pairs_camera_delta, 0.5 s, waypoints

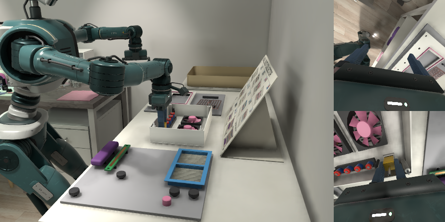R -15 49 1136, 2 95 32, -23 31 -92, 27. L -153 -189 1600, 2 95 31, 99 -5 9, 110. Base. Camera 462, -2 -95 -32

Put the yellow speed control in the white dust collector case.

R: position x=+0 y=+5 z=+1 grip=-26 | base forward=+0 left=+0 turn_left=+0.0
